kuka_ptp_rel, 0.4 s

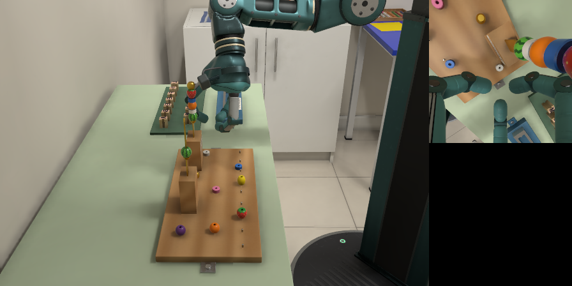R joints 34 15 81 35 -99 64, 464 -184 88, 22 -16 -96, -14 -98 13, 26, tips 0 -22 137, 18 11 137, -19 11 136. Torso joints 811. Base. Camera 927 484 504, -50 -71 -49, -81 58 -3

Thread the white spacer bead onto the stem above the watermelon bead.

PTP_REL {A1 0.16, A2 5.86, A3 -21.50, A4 -0.45, A5 11.48, A6 -10.83}
GRIP(26.0)
